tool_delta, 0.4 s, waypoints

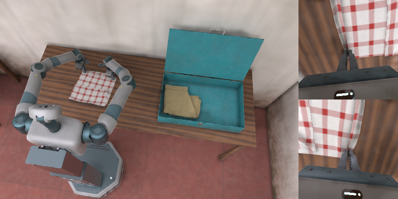R -315 1787 1058, 0 100 1, 26 -1 97, 10. L -584 1788 1129, 0 100 1, -25 1 -97, 9. Base. Camera 2601, 1 91 42, 100 -1 0

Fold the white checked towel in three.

R499494504500500500495 L499506503499500500494 B500500500
